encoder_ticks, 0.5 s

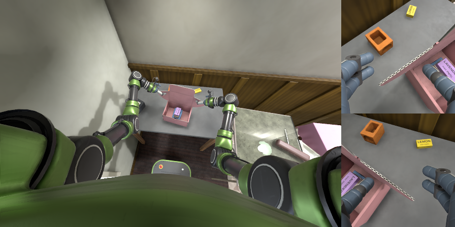R joints 12 11 92 56 -96 44, 628 -179 242, 62 31 -72, 46 -89 1, 73, tips 0 -46 146, 12 45 147, -12 44 147. L joints 9 29 65 55 -107 27, 688 148 242, 46 -51 -73, -75 -67 -1, 74, tips 0 46 145, 12 -44 147, -12 -44 146. Torso joints 809. Base. Camera 99 7 975, 46 5 -89, 11 -99 0
2181,2169,3090,2691,953,2547,73,0,-46,146,12,45,147,-12,44,147,2150,2380,2783,2677,836,2350,74,0,46,145,12,-44,147,-12,-44,146,809,0,0,2048

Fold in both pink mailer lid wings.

2144,2168,3058,2683,1001,2540,75,0,-46,145,12,46,147,-12,45,147,2122,2373,2760,2673,873,2340,75,0,47,145,12,-45,147,-12,-45,146,809,0,0,2048
